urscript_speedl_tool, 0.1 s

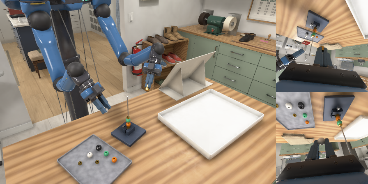R -150 517 695, 60 73 -33, 49 0 87, 23. L 54 488 863, -26 67 -69, 94 0 -35, 5. Base. Camera 730, 0 52 85, 100 0 0

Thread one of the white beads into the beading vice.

speedl(in_tool([-0.178, 0.135, -0.069, 0.00, 0.00, 0.00]), a=5) # right
rq_move(209) # right
speedl(in_tool([0.000, 0.000, 0.000, 0.00, 0.00, 0.00]), a=5) # left
rq_move(255) # left
set_base([0.000, 0.000, 0.00])
